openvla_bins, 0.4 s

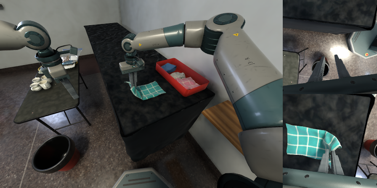R -50 -55 656, 0 69 72, -92 29 -28, 9. L -332 -2 501, 0 70 72, 65 55 -53, 35. Base. Head -6 46. Camera 522, 0 -69 -72

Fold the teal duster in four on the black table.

139 121 126 128 128 128 10 128 128 128 128 128 128 69 128 128 128 128 128
